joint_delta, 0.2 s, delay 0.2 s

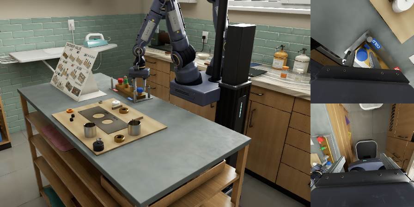R joints -50 31 0 74 -13 90 51, 371 70 346, 0 0 -100, 0 -100 0, 110. L joints -5 6 -64 135 -11 26 79, 186 416 64, 0 0 -100, 79 62 0, 42. Torso joints 562. Base. Camera -947 1272 563, 70 -60 -38, -65 -76 1

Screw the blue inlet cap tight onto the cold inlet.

R500500500499500501500500 L395542372501616495882500 B500500500
